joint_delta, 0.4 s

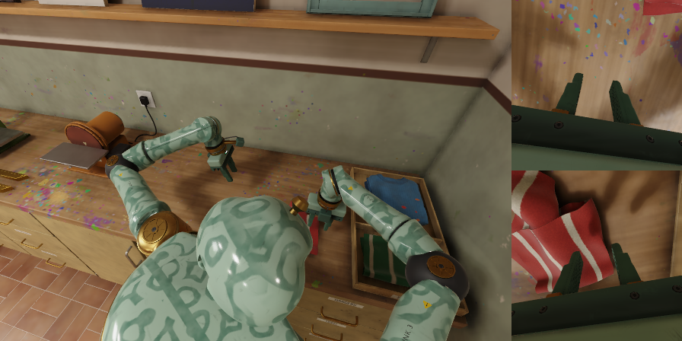R joints 116 1 -100 77 -102 97 14, 511 63 65, -3 6 -100, 50 -87 -7, 42. L joints 121 92 -90 120 136 -107 4, 423 402 123, 22 -20 -96, -85 -51 -9, 39. Torso joints 220. Base. Camera 52 -129 738, 50 53 -68, 72 -69 -1

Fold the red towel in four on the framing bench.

R473501489515487473499500 L500499500500500500500500 B500500500
